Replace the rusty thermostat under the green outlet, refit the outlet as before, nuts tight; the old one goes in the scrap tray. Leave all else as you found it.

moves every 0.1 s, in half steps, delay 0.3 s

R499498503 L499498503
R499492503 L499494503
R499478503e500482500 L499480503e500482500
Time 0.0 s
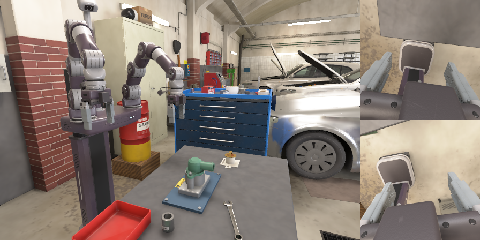C514 R425549436500600499453499412094e392459487 L495564511500600500453500412094e454473556

R499462503e500464500 L499462503e500464500
R499454503e502456499 L499454503e500456500
R499454504e500458500 L499454503e500458500
R499460503e502460499 L499460503e502462499
R499474503e503470497 L499474503e504472499
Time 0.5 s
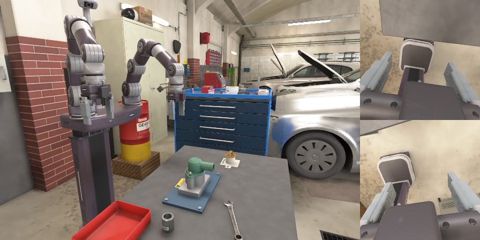C514 R425543436500600500453499412094e392455487 L495559511500600500453500412094e454469556

hold
hold
hold
hold
hold
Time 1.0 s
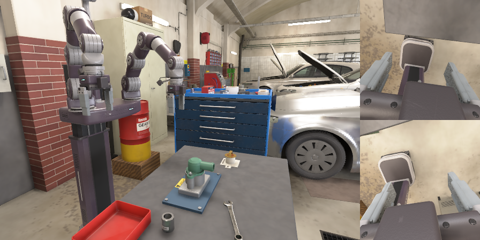C514 R425537436500600500453500412094e392446487 L495552511500600501453500412094e455460556

B502498501
B507490504
B515479509
B523468514
L500502489 B529459517
B533453519
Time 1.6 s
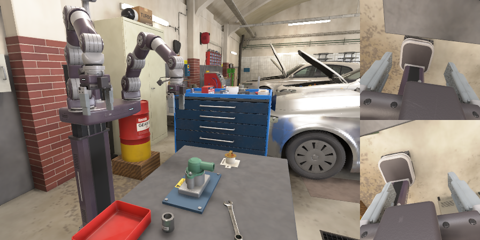C514 R426536435500600499454499411094e393446485 L495552510500600500453500412094e455461554

B535452520
B534454520
B531458518
B525465515
B518475511
